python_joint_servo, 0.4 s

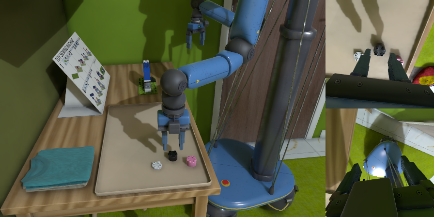R joints 12 -15 127 0 -112 27, 326 -266 158, 0 1 -100, -63 -78 0, 94. L joints 55 6 88 0 -94 50, 307 536 61, 0 0 -100, -97 -25 0, 41. Torso joints 748. Base. Camera 194 1153 574, 20 -84 -51, -98 -22 -2
right.servo_j([0.207, -0.256, 2.211, 0.005, -1.959, 0.475])
right.gripper.move(0.094)
left.servo_j([0.956, 0.101, 1.539, 0.003, -1.640, 0.870])
left.gripper.move(0.041)
torso.move(0.748)
base.move(0.000, 0.000, 0.000)

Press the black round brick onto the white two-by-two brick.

left.servo_j([0.955, 0.110, 1.458, 0.003, -1.568, 0.862])
